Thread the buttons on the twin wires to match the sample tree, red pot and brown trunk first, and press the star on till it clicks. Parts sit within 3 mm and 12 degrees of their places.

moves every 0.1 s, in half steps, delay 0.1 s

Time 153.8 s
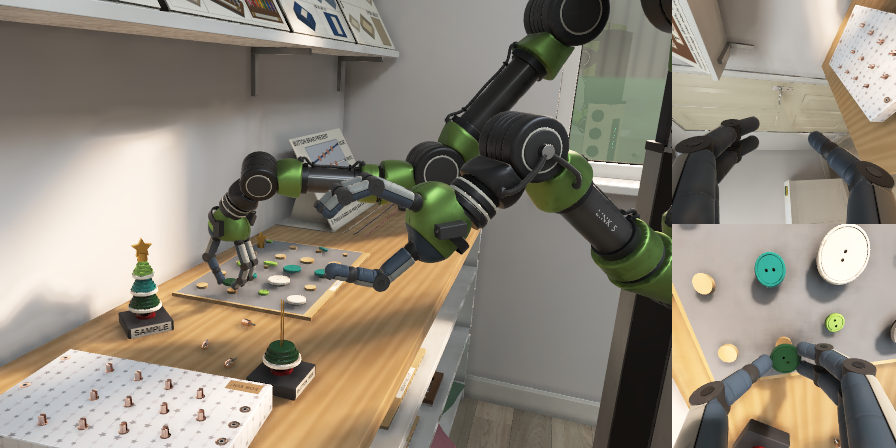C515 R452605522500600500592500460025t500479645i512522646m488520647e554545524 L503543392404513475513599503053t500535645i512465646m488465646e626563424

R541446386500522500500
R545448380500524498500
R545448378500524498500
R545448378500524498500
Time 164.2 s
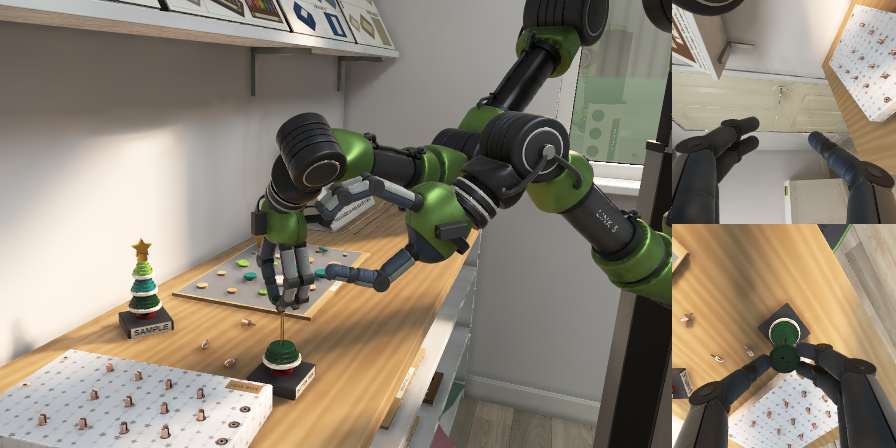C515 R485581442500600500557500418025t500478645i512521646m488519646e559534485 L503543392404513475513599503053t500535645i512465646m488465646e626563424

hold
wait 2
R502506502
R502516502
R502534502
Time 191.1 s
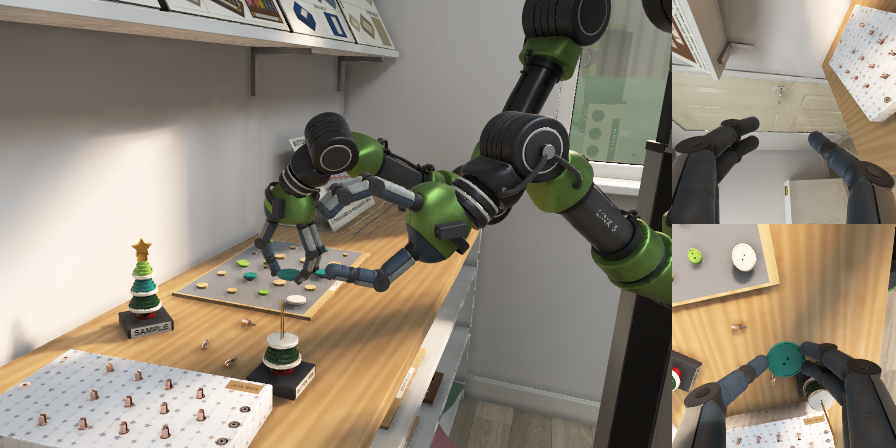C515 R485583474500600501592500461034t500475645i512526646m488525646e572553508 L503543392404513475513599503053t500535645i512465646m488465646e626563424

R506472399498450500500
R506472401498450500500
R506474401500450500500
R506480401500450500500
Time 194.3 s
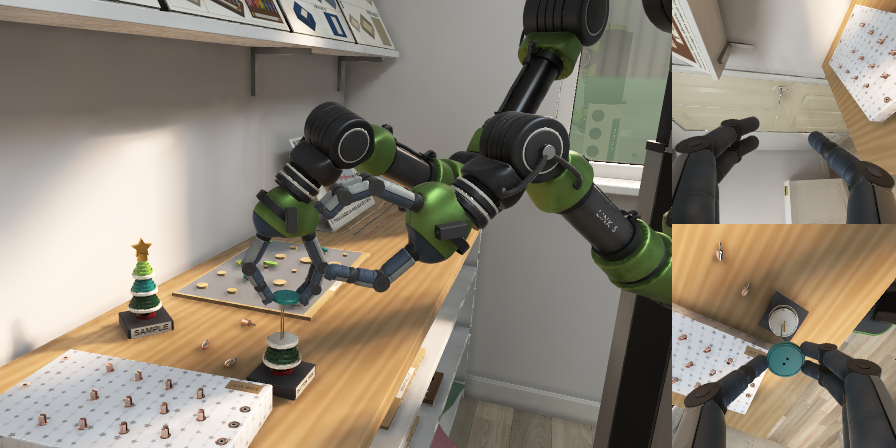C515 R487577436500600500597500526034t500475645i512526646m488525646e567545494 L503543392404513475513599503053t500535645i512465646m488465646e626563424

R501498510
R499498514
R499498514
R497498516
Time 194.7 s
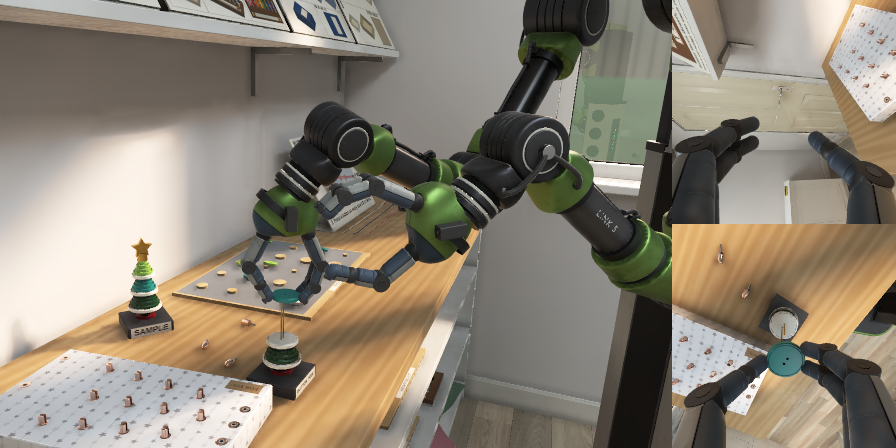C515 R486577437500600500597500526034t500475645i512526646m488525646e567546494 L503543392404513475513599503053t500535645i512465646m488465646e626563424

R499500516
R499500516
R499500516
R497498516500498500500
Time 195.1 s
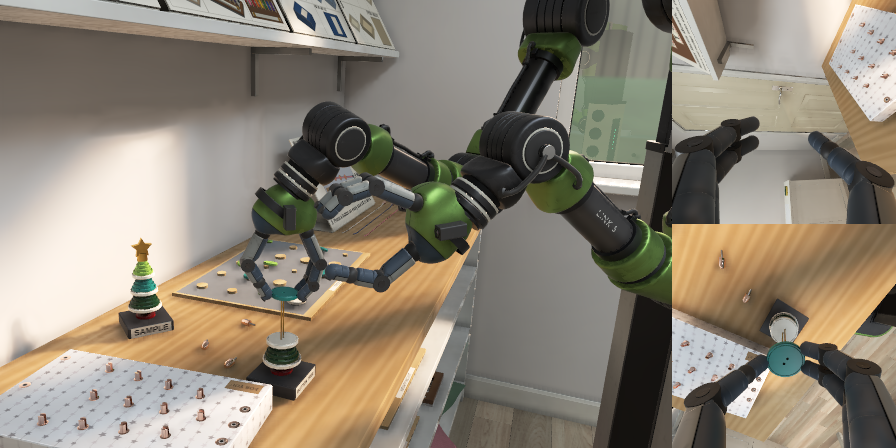C515 R486577440500600500597500526034t500475645i512526646m488525646e567546496 L503543392404513475513599503053t500535645i512465646m488465646e626563424

R497500514
R499502514
R499506510
R501508508
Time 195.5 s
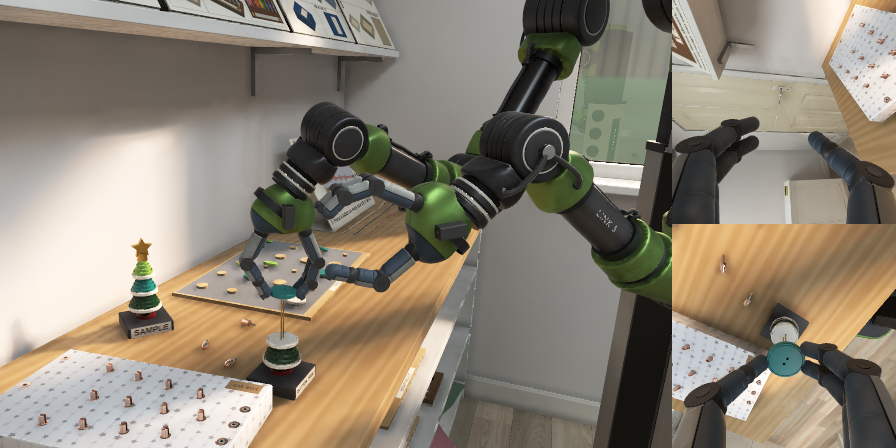C515 R485577442500600500596500526034t500475645i512526646m488525646e567547497 L503543392404513475513599503053t500535645i512465646m488465646e626563424

R500510504
R502512502
R502512502
R502512502
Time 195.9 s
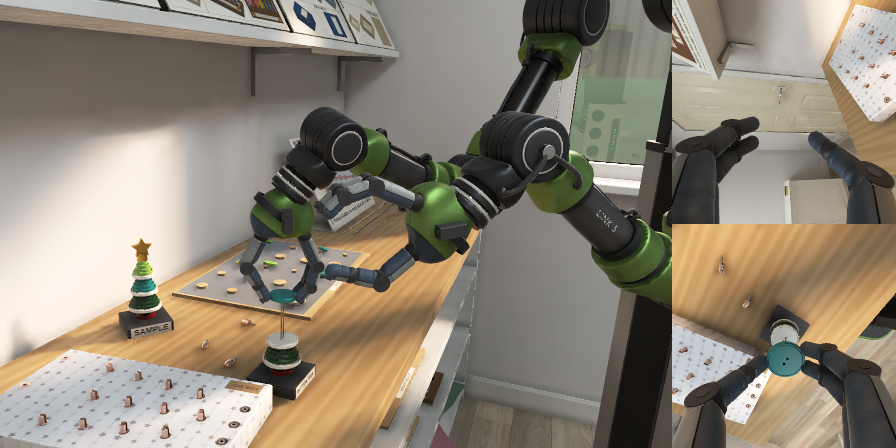C515 R485579442500600500596500526034t500475645i512526646m488525646e568547497 L503543392404513475513599503053t500535645i512465646m488465646e626563424

R502512502
R502510502
R502508502
hold
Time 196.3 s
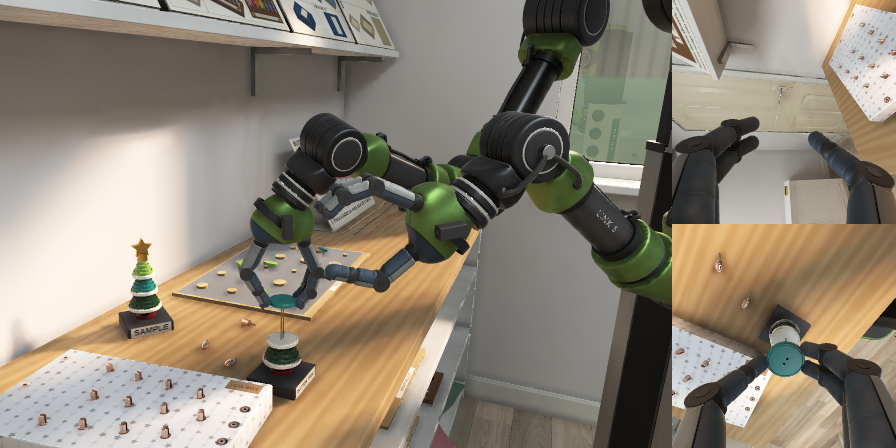C515 R485581442500600500596500526034t500475645i512525646m488525646e568548498 L503543392404513475513599503053t500535645i512465646m488465646e626563424

hold
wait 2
R502504504t500514497i500486496m500486496
R502512504
R502528502
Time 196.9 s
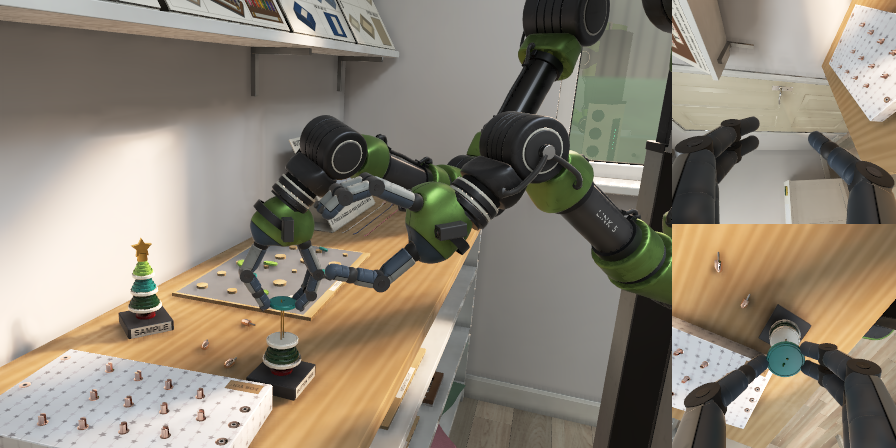C515 R485582442500600500596500526034t500474645i512525646m488525646e568548498 L503543392404513475513599503053t500535645i512465646m488465646e626563424

R502542502
R502550502
R502552502498500502500
R500544502
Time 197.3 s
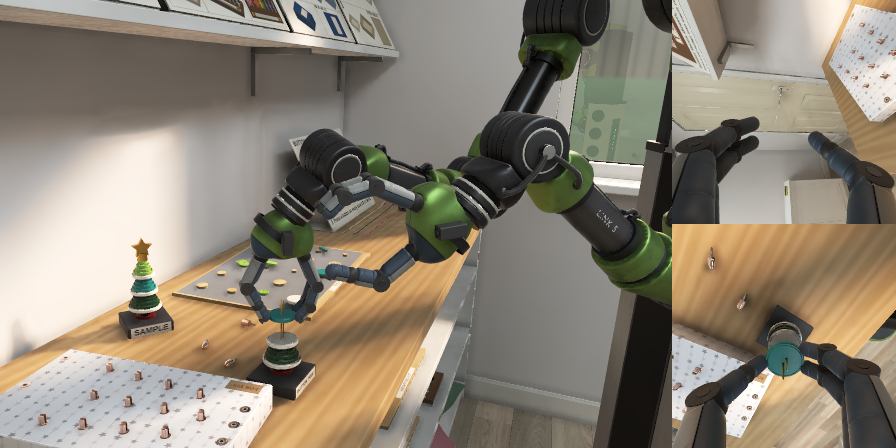C515 R485588442500600501596500526034t500474646i512525646m488524646e569548498 L503543392404513475513599503053t500535645i512465646m488465646e626563424

R502532502
R500516502
R502508502500500500500t500512497i500490497m500491497
Rt500504499i500497499m500497499
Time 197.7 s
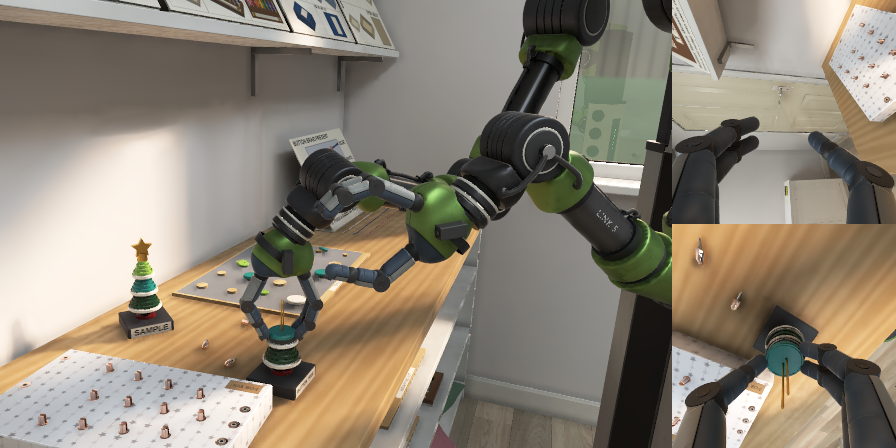C515 R485594442500600500596500526034t500474646i512525646m488524646e570549499 L503543392404513475513599503053t500535645i512465646m488465646e626563424

Rt500499500i500501500m500501500
Rt500498500i500502500m500502500
Rt500497500i500503500m500503500
Rt500496500i500504500m500504500
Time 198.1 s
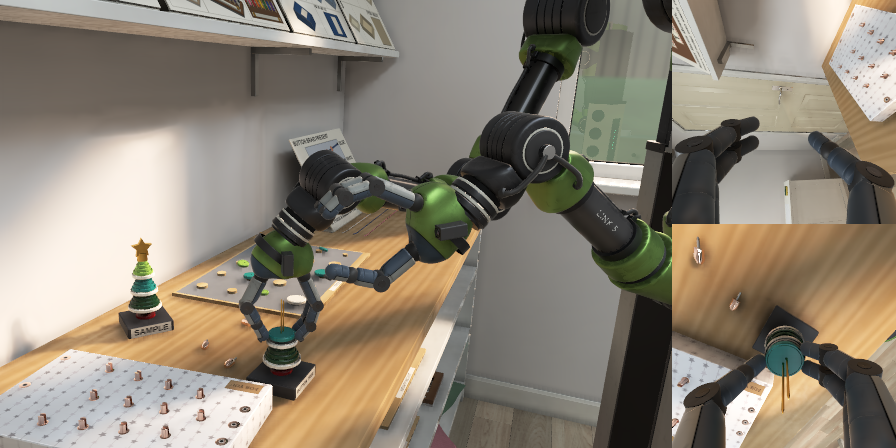C515 R485594442500600500596500526037t500472646i512526646m488526646e570549499 L503543392404513475513599503053t500535645i512465646m488465646e626563424

Ri500505500m500505500
Ri500503500m500503500
hold
hold
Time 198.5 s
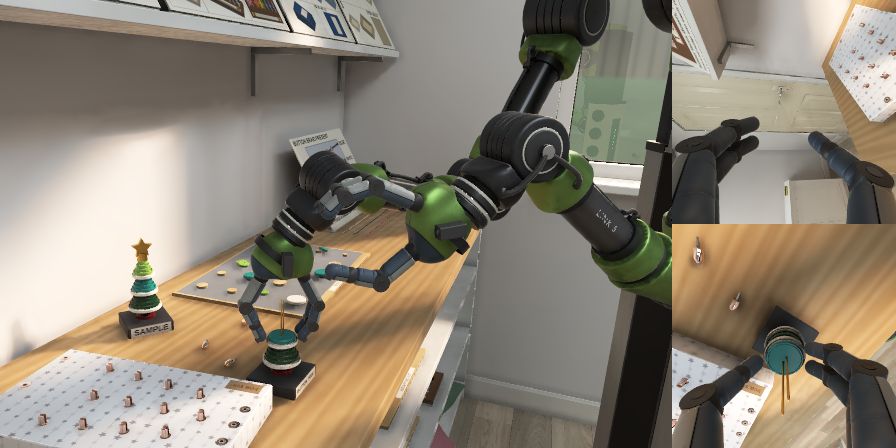C515 R485595442500600500596500526046t500468646i512531646m488531646e570549499 L503543392404513475513599503053t500535645i512465646m488465646e626563424

hold
R500486502
R502472502
R502444502
R502422504
R503406512500504500500
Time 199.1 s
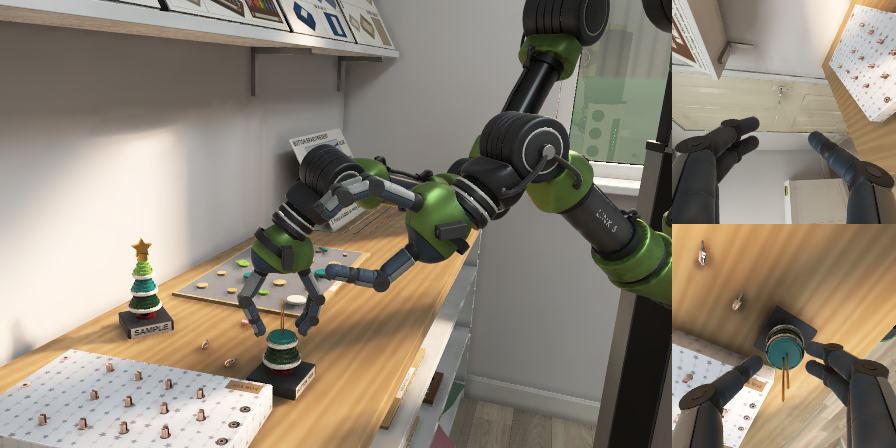C515 R485591442500600500596500526046t500468646i512531646m488531646e570549499 L503543392404513475513599503053t500535645i512465646m488465646e626563424

R504406528500510500500
R509436562500522500500
R515472595500534500500
R519508621500542498500
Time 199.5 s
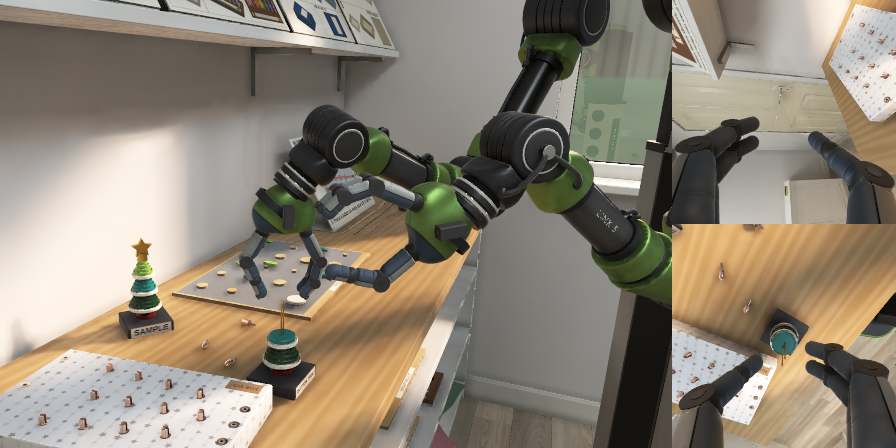C515 R485577446499600500598501522046t500468646i512531646m488531646e569548499 L503543392404513475513599503053t500535645i512465646m488465646e626563424

R520524631500546498500t500501499
R521534635500548498500i500499500
R518536635502548500500i500500501
R518536635502548500500t500504500i500498500m500498500
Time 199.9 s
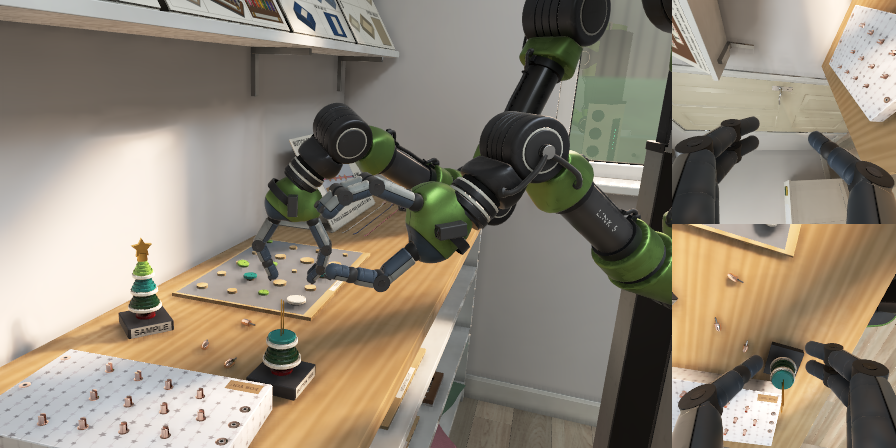C515 R488579465500600499600500497045t500469645i512531646m488531646e574554508 L503543392404513475513599503053t500535645i512465646m488465646e626563424

R518536633502548500500t500499500i500501500m500501500
R520536633502548500500t500503500i500497500m500497500
R520538633502548500500t500499500i500499500m500500501
R520538633500548500500m500499500
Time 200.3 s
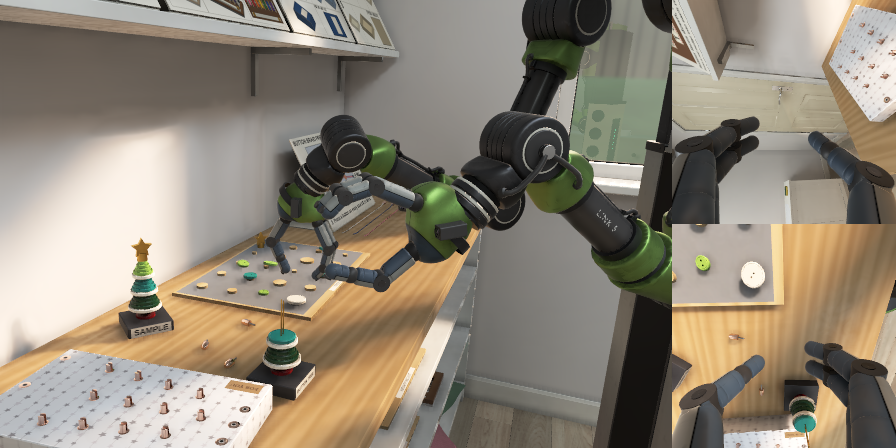C515 R491586487500600500596500471043t500470645i512530646m488530646e581559517 L503543392404513475513599503053t500535645i512465646m488465646e626563424

R520538635500548500500t500500501
R520536635502548500500t500499500
R520536635502550500500t500501500i500499500m500499500
R518536633502548500500t500500499
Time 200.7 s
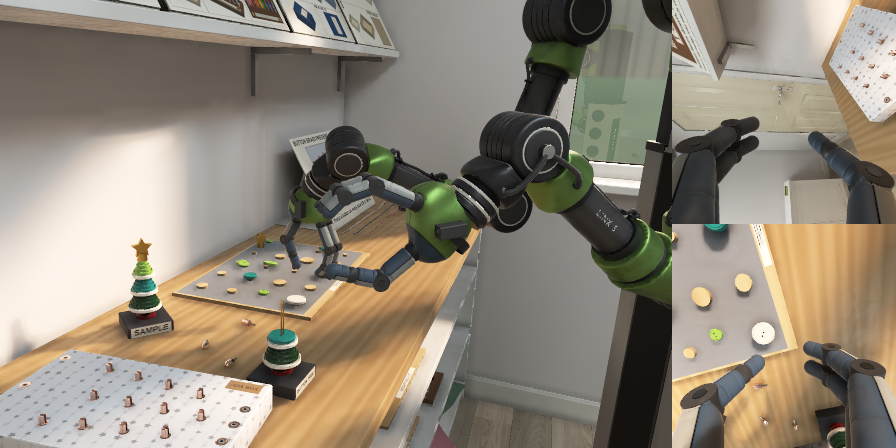C515 R493592509500600499584500446042t500470646i512529647m488529646e587561524 L503543392404513475513599503053t500535645i512465646m488465646e626563424

R520538633502548500500t500501500m500500501
R518538633502548500500m500499500
R520536631502548500500t500500501
R520534623502544500500
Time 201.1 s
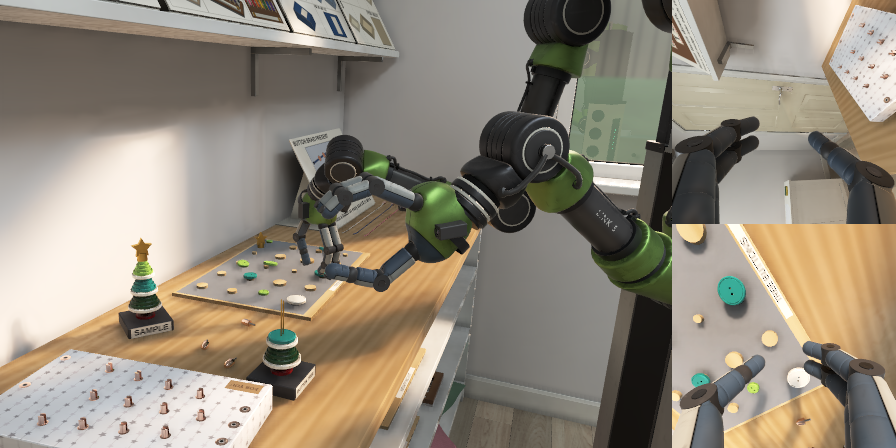C515 R496598530500600500567500426041t500471645i512528647m488529647e591563528 L503543392404513475513599503053t500535645i512465646m488465646e626563424

R516530609500540500500t500501500
R513522585500532500500t500501500
R511516559502522502500
R507508534502512502500
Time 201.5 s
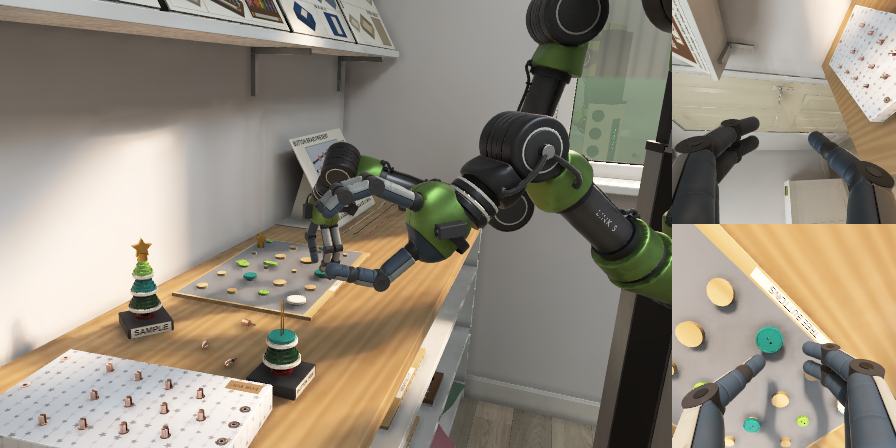C515 R499603548500600499548499412040t500471646i512528647m488528646e592563531 L503543392404513475513599503053t500535645i512465646m488465646e626563424

hold
Rt500499500
hold
hold
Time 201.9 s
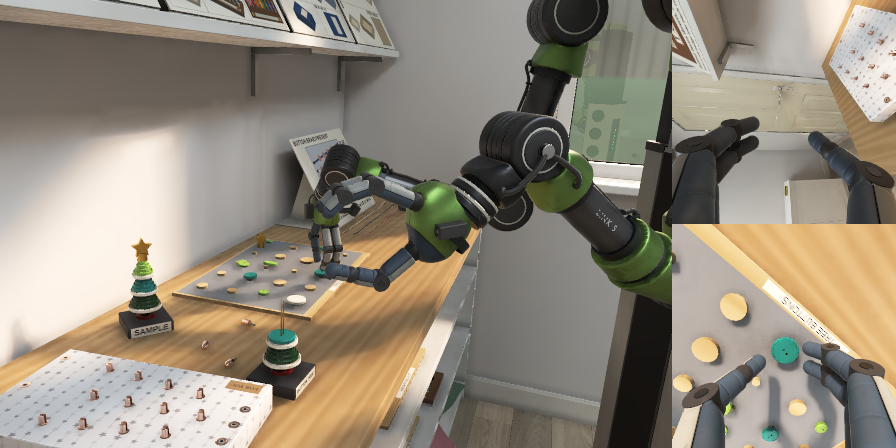C515 R499604553499600500543500410040t500471646i512528647m488528646e592563532 L503543392404513475513599503053t500535645i512465646m488465646e626563424

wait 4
R502498498
hold
hold
hold
R502504500
R502512500
R502520500
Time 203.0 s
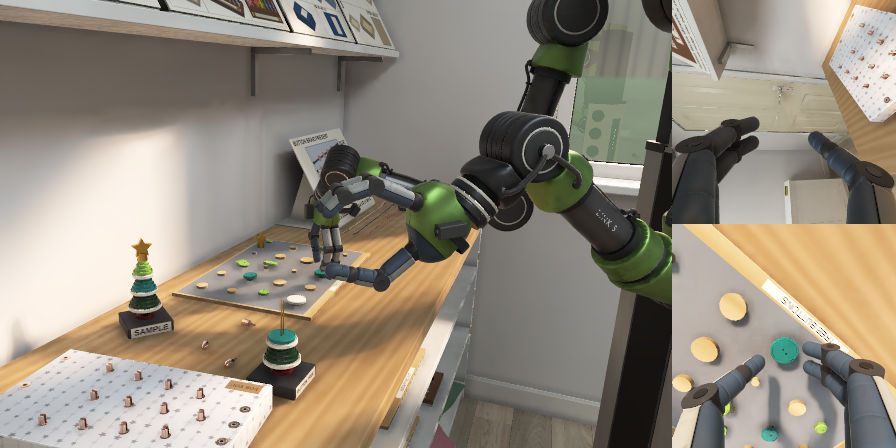C515 R499605552499600500543500410041t500471646i512528647m488528646e592563532 L503543392404513475513599503053t500535645i512465646m488465646e626563424

R502526498500500498500
R502526498
R502522498
R502514500
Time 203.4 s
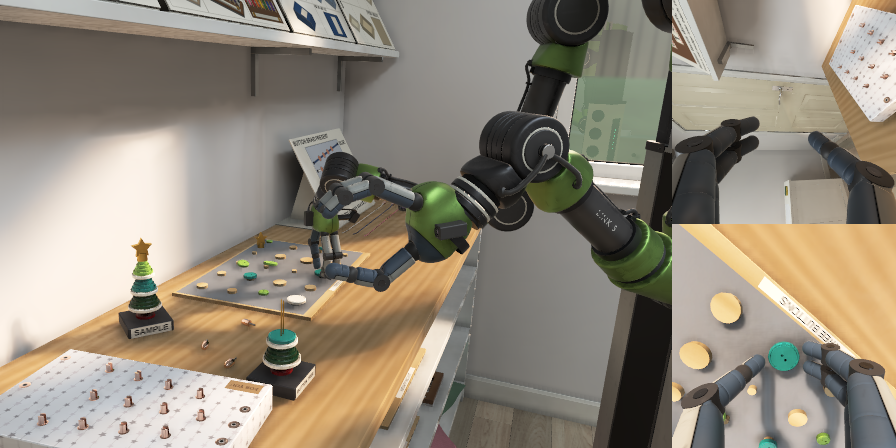C515 R499609552500600500543500410041t500471646i512528647m488528646e592563532 L503543392404513475513599503053t500535645i512465646m488465646e626563424

hold
hold
hold
Rt500505500i500495500m500495500
hold
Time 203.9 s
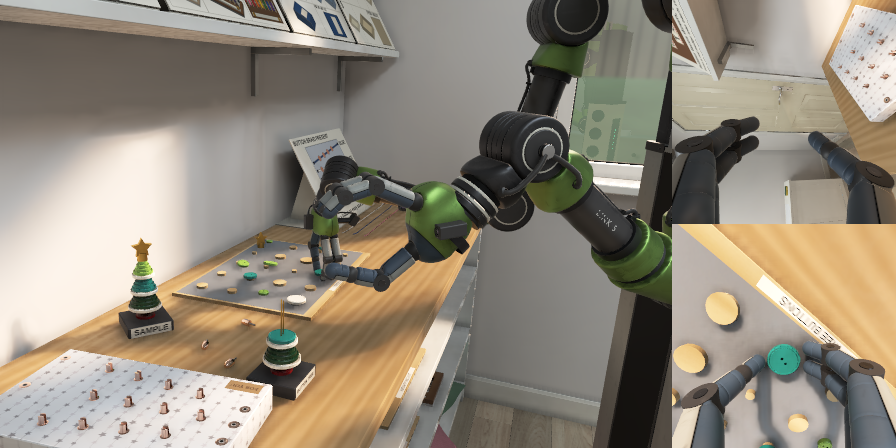C515 R499610552500600500543500410040t500471646i512528647m488528646e592563532 L503543392404513475513599503053t500535645i512465646m488465646e626563424

Rt500505500i500495500
Rt500505500i500495500m500495500
Rt500505500i500495500m500495500
Rt500501500i500499500m500499500
Rt500507497i500496498m500496498
Rt500513495i500491497m500492497
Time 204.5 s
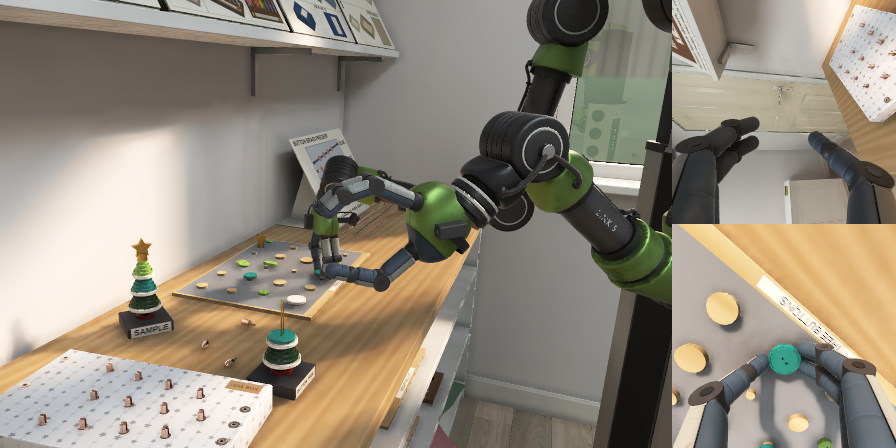C515 R499610552500600500543500410030t500475646i512523647m488523647e592563532 L503543392404513475513599503053t500535645i512465646m488465646e626563424

Rt500517493i500487496m500488496
hold
Rt500514495m500487496
hold
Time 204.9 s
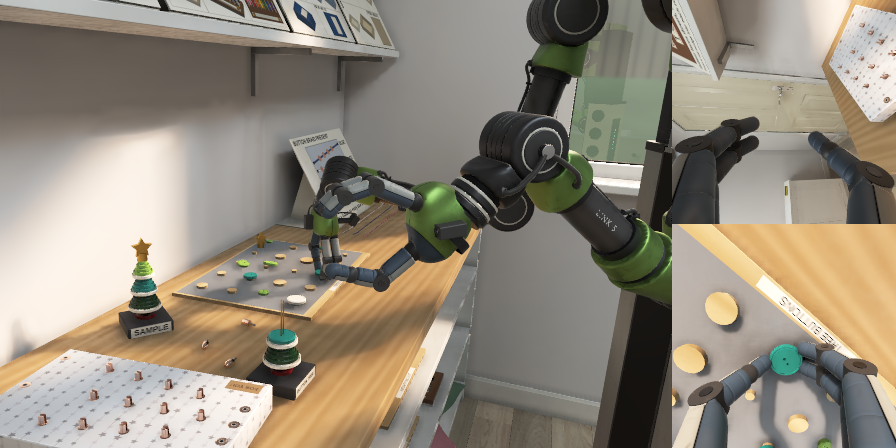C515 R499610552500600500543500410027t500478644i512523646m488523646e592563532 L503543392404513475513599503053t500535645i512465646m488465646e626563424

hold
R500488500
R500476496
R496460474500498502500
R494450448
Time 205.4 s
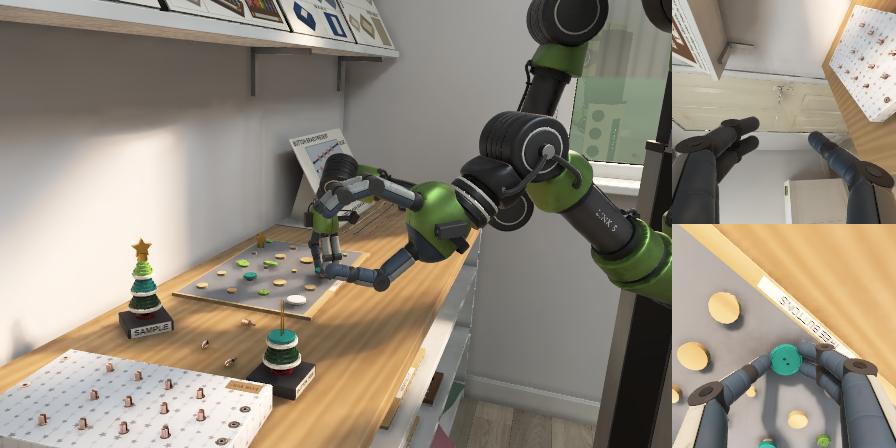C515 R499608552501600500543500410027t500478644i512523646m488523646e592563532 L503543392404513475513599503053t500535645i512465646m488465646e626563424

R487448415500494502500
R484450391500492500500
R480456375500492500500
R480458369500492500500
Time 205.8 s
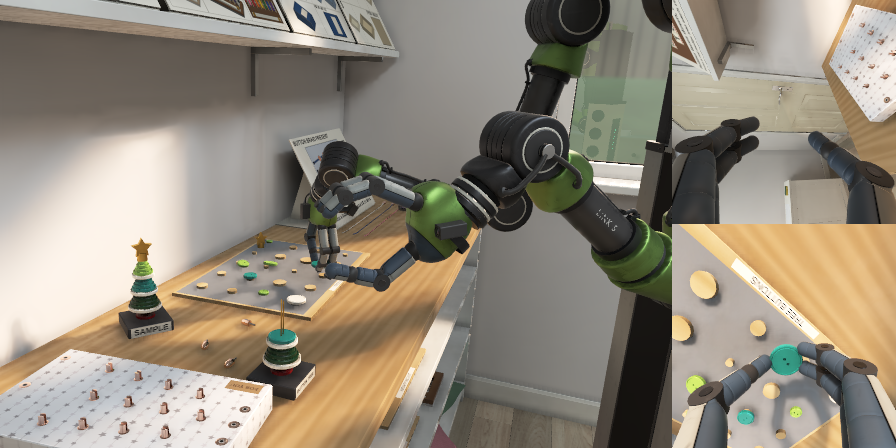C515 R497600538500600500546501411027t500478644i512523646m488523646e590562530 L503543392404513475513599503053t500535645i512465646m488465646e626563424

R482458369500490500500
R482458369498490500500
R482458369498490498500
R480458369498490498500
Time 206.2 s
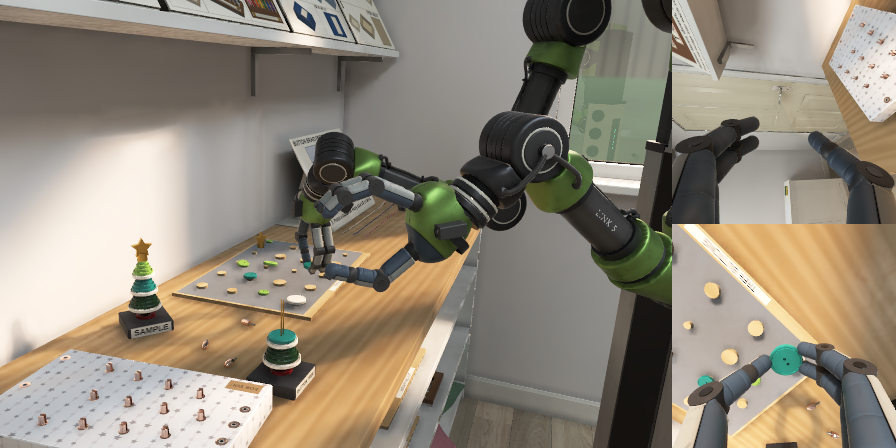C515 R494594517499600501551501414027t500478644i512523646m488523646e584561524 L503543392404513475513599503053t500535645i512465646m488465646e626563424

R480456367498490500500
R480458367498492500500
R482456369500492500500
R482456369500490500500
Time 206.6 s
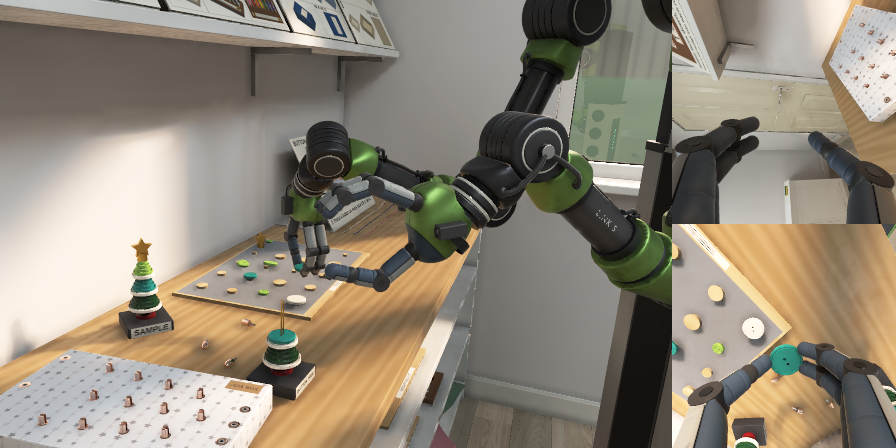C515 R490587496500600500555500416027t500478644i512523646m488523646e576557516 L503543392404513475513599503053t500535645i512465646m488465646e626563424

R482456369500490500500t500513496i500486495
R482458369498490500500
R480458369498492500500
R480458369498490500500
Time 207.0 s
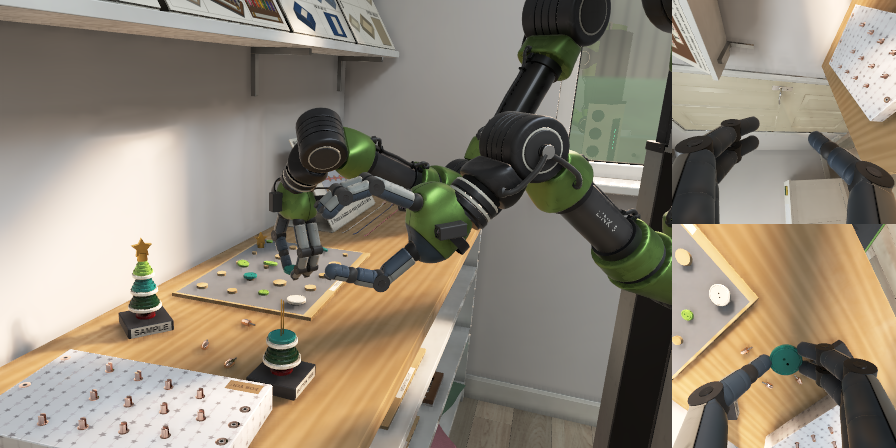C515 R487581475500600501559501419027t500478645i512522646m488522646e568551505 L503543392404513475513599503053t500535645i512465646m488465646e626563424

R480460369498490500500
R482466369498490500500
R484480377498492500500
R485494389498492500500
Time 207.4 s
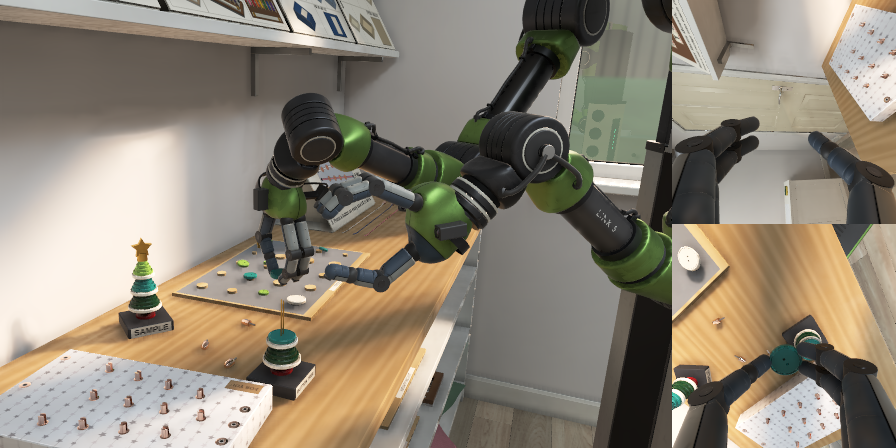C515 R483575453500600500563500423027t500478645i512522646m488522646e561541493 L503543392404513475513599503053t500535645i512465646m488465646e626563424

R490504417
R494510444498496502500
R498508472
hold
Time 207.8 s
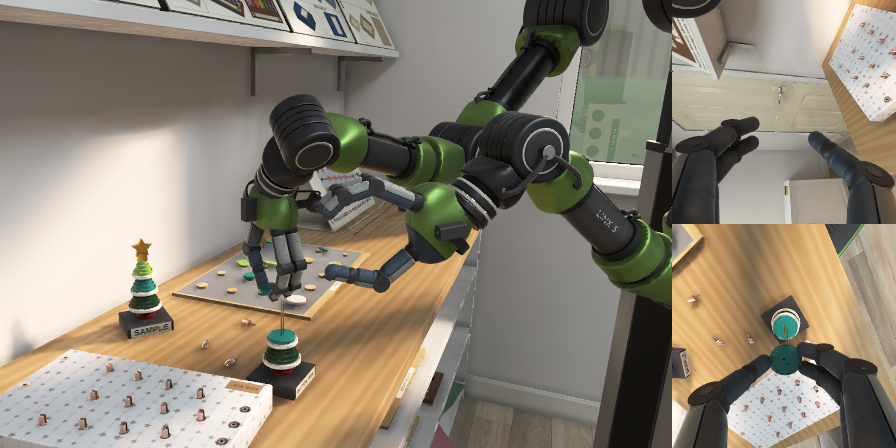C515 R481576439500600500566500425027t500478645i512522646m488522646e557532483 L503543392404513475513599503053t500535645i512465646m488465646e626563424

hold
R502498500
hold
hold
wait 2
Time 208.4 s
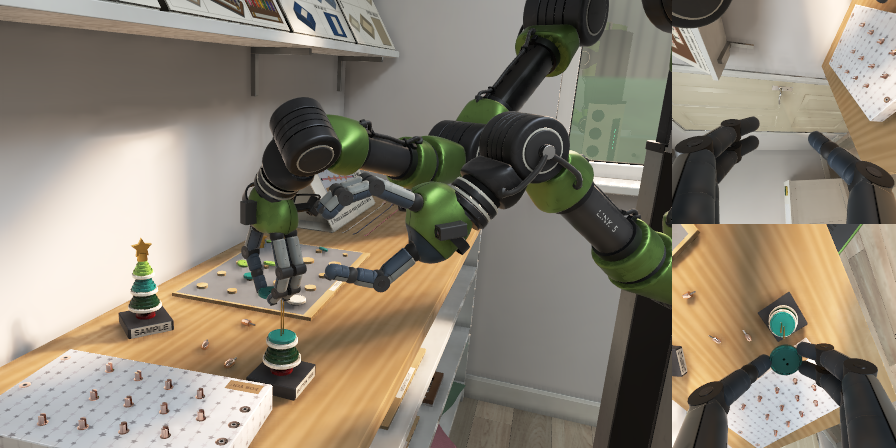C515 R481576438500600500566500425027t500478645i512522646m488522646e557531482 L503543392404513475513599503053t500535645i512465646m488465646e626563424

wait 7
R502498504
hold
hold
R500498504
hold
hold
R502498502
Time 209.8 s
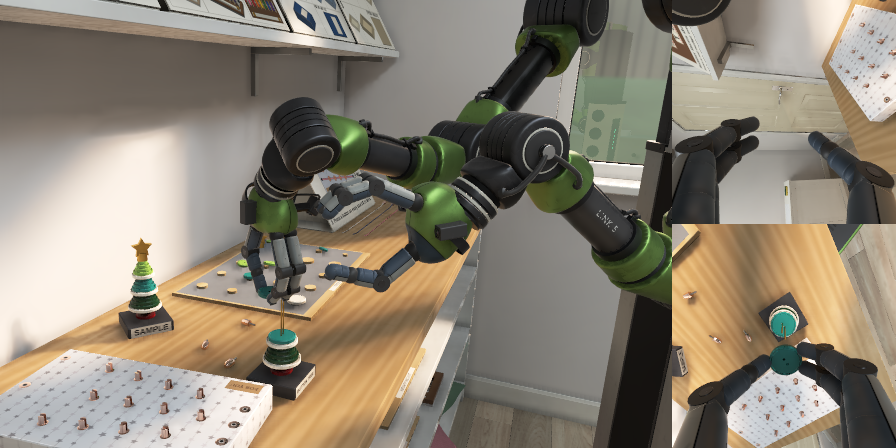C515 R481576439500600500566500425027t500478645i512522646m488522646e557531483 L503543392404513475513599503053t500535645i512465646m488465646e626563424

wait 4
R504498504
R506498506
R509498507
R511498509
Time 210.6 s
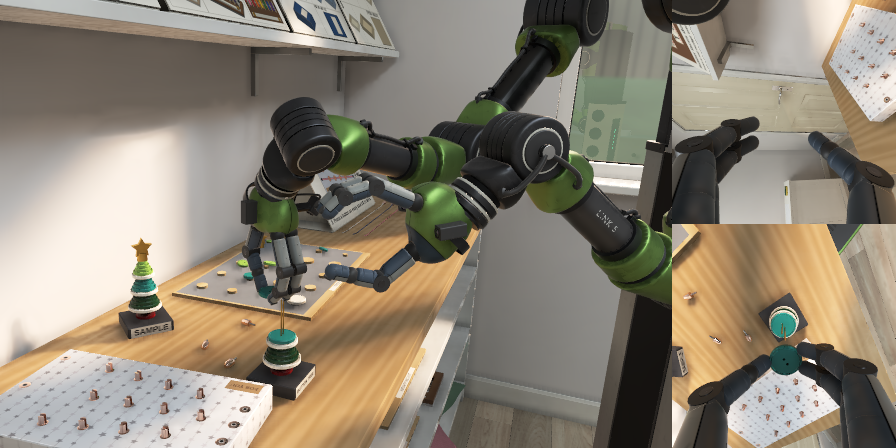C515 R481576439500600500566500425027t500478645i512522646m488522646e557531483 L503543392404513475513599503053t500535645i512465646m488465646e626563424

R513498511
R513498511502500500500
R513498511t500513496i500487496m500486495
R513498511
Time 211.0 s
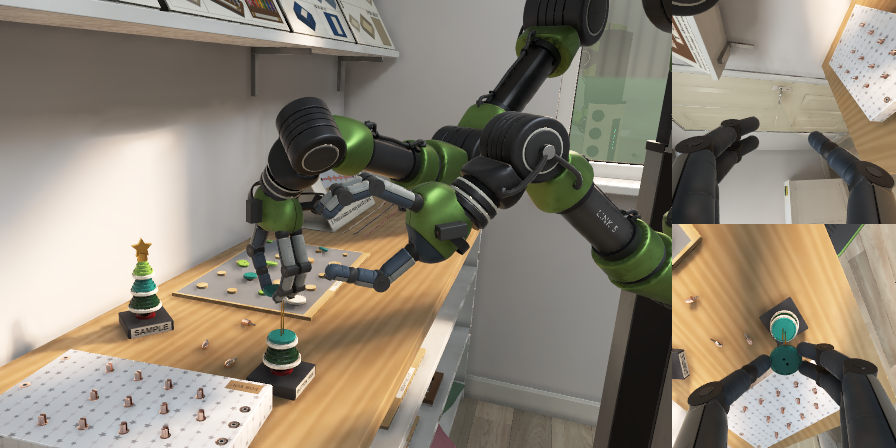C515 R483576440500600500566500425027t500478645i512522646m488522646e559533484 L503543392404513475513599503053t500535645i512465646m488465646e626563424

R513500511500500498500
R513500511
R511502511
R509506509
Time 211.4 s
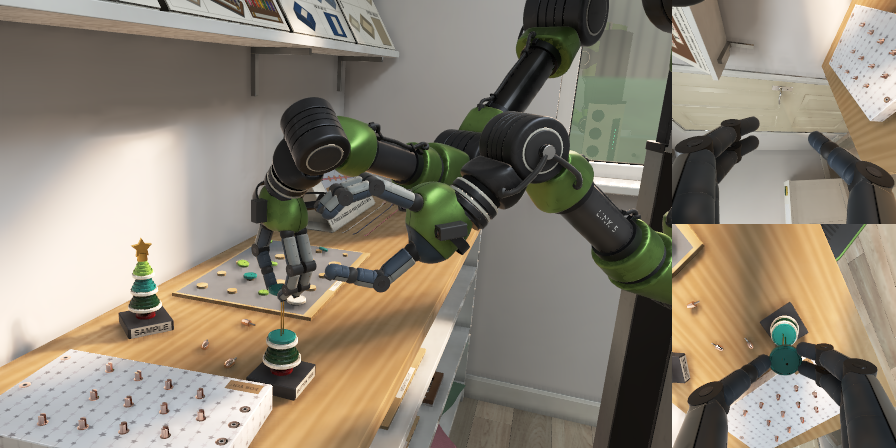C515 R485576442500600500566500425027t500477645i512522646m488522646e560535485 L503543392404513475513599503053t500535645i512465646m488465646e626563424

R504508506
R504512504
R502512502
R502512502
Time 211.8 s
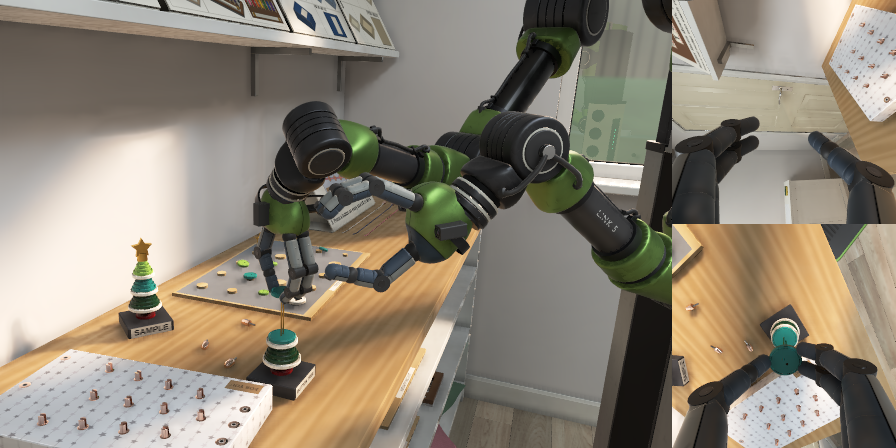C515 R485578443501600500566500425027t500477645i512522646m488522646e560536486 L503543392404513475513599503053t500535645i512465646m488465646e626563424

R502512502
R502512502
R502512502
R502510502
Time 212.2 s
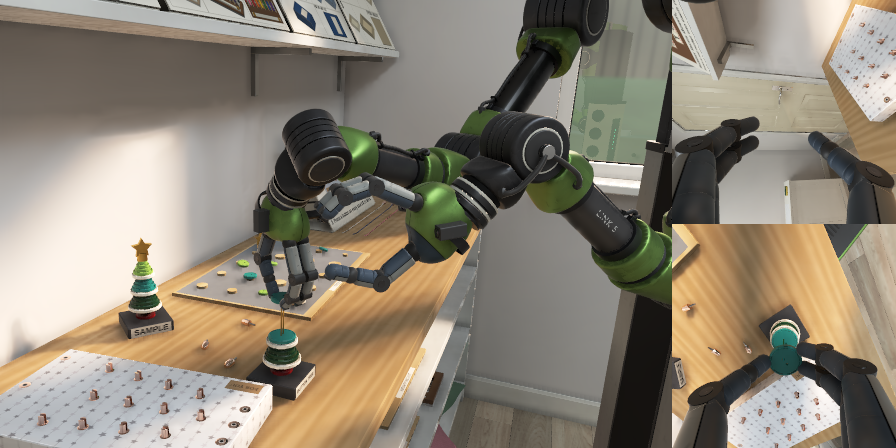C515 R485580442501600500566500425027t500477645i512522646m488522646e561536486 L503543392404513475513599503053t500535645i512465646m488465646e626563424

R502508502
hold
hold
hold
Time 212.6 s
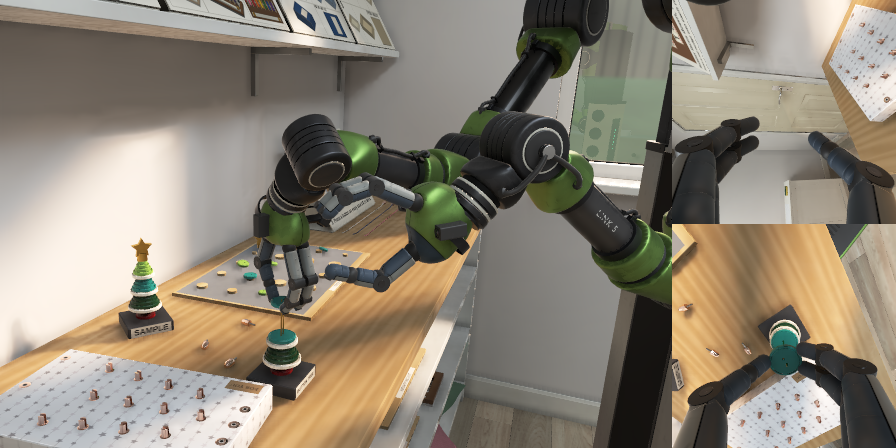C515 R485582442501600500566500425027t500477645i512522646m488522646e561537486 L503543392404513475513599503053t500535645i512465646m488465646e626563424

hold
R502504504
R502512504
R502526504
R502536502
R502544502
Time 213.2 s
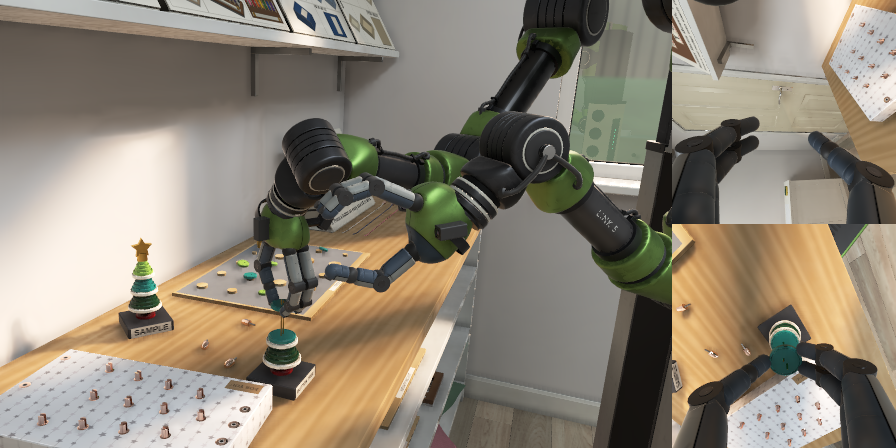C515 R485583443501600500566500425027t500477645i512522646m488522646e561537486 L503543392404513475513599503053t500535645i512465646m488465646e626563424

R502546502
R502538502
R502528502
hold
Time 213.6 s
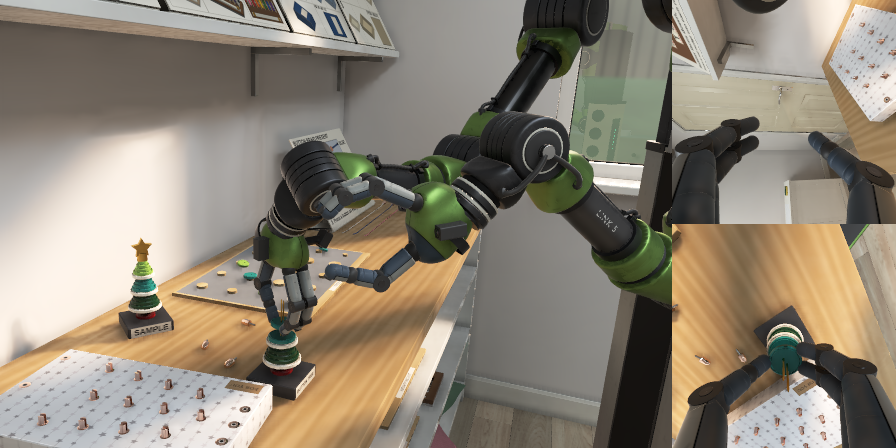C515 R485591442501600500566500425027t500477645i512522646m488522646e561537486 L503543392404513475513599503053t500535645i512465646m488465646e626563424

R502506502t500510497i500491497m500490497
Rt500503499i500497499m500497499
Rt500499500i500501500m500501500
Rt500498500i500502500m500502500
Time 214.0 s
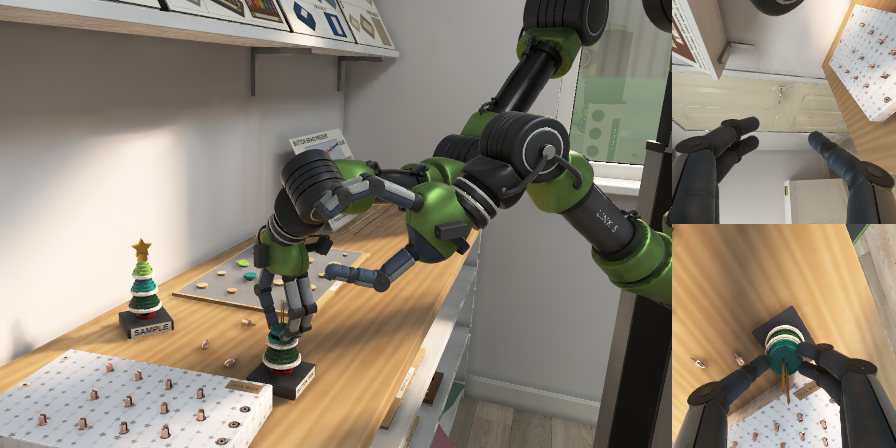C515 R485593442501600500566500425028t500477645i512522646m488522646e561537486 L503543392404513475513599503053t500535645i512465646m488465646e626563424

Rt500497500i500503500m500503500
Rt500497500i500503500m500503500
hold
Ri500502500m500502500
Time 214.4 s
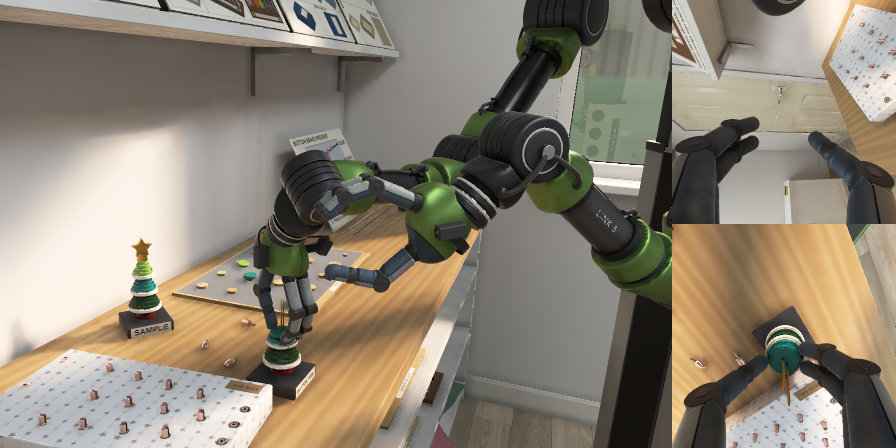C515 R485593443501600500566500425035t500474645i512525646m488525646e561537486 L503543392404513475513599503053t500535645i512465646m488465646e626563424

Rt500499500i500502500
Rt500499500m500502500
Rt500499500
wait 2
R502488502
R502474502
R502446502
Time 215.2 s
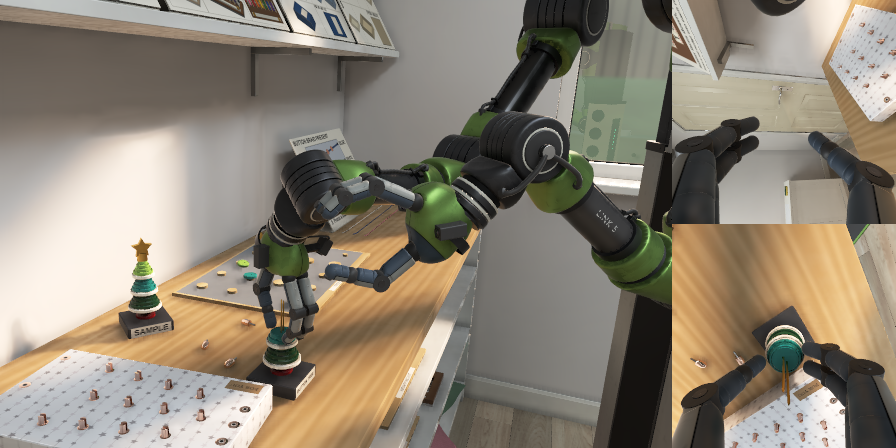C515 R485593442501600500566500425039t500472645i512528646m488528646e561537486 L503543392404513475513599503053t500535645i512465646m488465646e626563424

R502422504
R502402504500500502500
R501396510
R495414539500504500500
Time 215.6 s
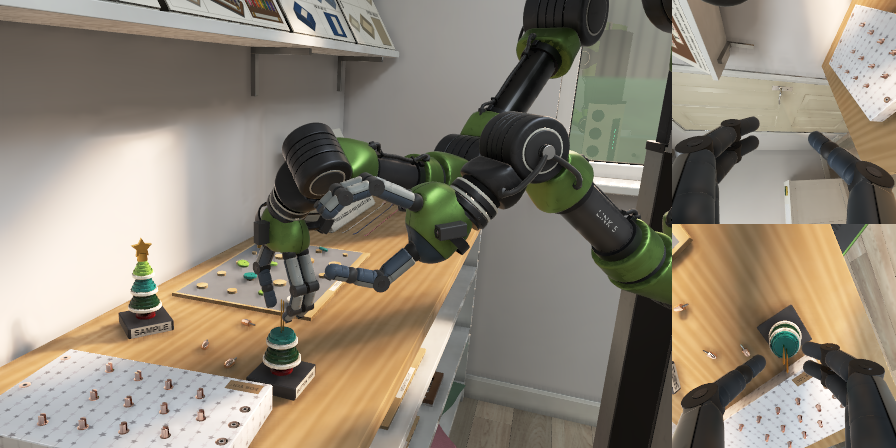C515 R485582443500600500566500425039t500472645i512528646m488528646e561537486 L503543392404513475513599503053t500535645i512465646m488465646e626563424

R486442573500510500500
R476480606500516500500
R471506623500518500500m500501500
R470526629500518500500t500503500i500498500m500498500
